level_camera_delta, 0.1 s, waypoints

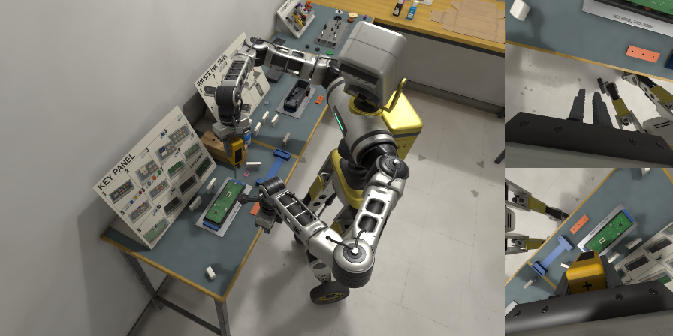R -41 877 769, 11 98 -16, -83 0 -55, 42. L 71 988 541, 1 100 0, 44 0 90, 15. Base. Camera 1960, 1 78 62, 100 -2 0

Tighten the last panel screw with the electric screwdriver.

R500506500499501500490 L499501500500499501500 B499500500
